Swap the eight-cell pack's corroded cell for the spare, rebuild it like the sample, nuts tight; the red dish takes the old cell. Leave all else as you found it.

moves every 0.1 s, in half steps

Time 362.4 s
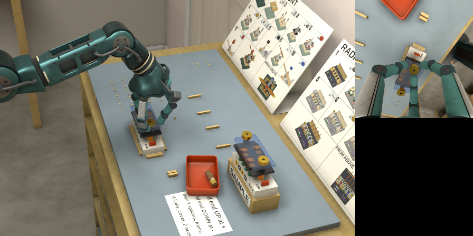C537 R487699510500600500403500477032t500475653i521512652m479512652e410649480

R500502500500496500500
hold
R500500500
Rt500504499i498499500m502499500
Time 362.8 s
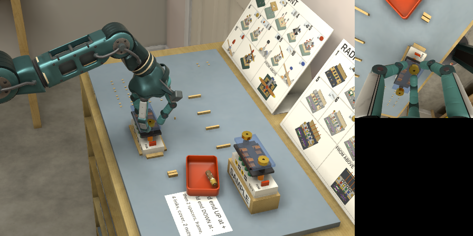C537 R487699510500600500403500475032t500475653i521512652m479512652e410649479

R500500500500502500500t500509499i493496500m507496500
Rt500504500i497498500m503498500
R500500500500506500500t500504499i495497498m505497498
R500500500500516500500t500506497i492495496m508495496
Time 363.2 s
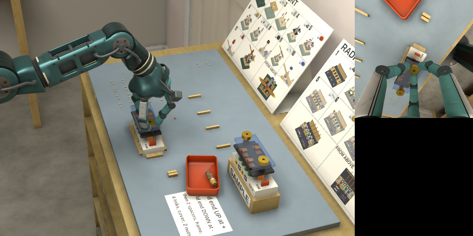C537 R487699510500600500403500477022t500481652i517510652m483510652e410649480

R498500501498550501500t500505498i494497497m506497497
R498498501499586503500t500505498i494497497m506496497
R501498502500602500500t500506497i493496496m507496496
R501498502499606498500t500507497i492495496m509495496
